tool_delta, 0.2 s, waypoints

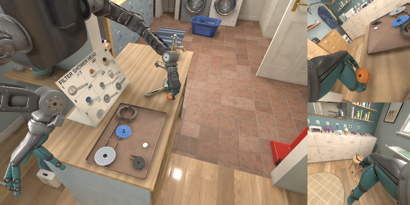R -321 517 230, 21 92 -35, -79 -5 -61, 96, tips 15 -12 123, 21 106 124, 4 106 125, -13 107 122. L 108 733 827, 1 100 -2, -24 2 97, 33, tips 15 -12 125, 15 -76 125, 7 -44 64, -10 -41 57. Base. Camera 784, 0 69 72, 100 0 0

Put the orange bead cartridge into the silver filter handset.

R500500500 L490521468500500493486t500487499i501512498m500500498r500500499 B500500500
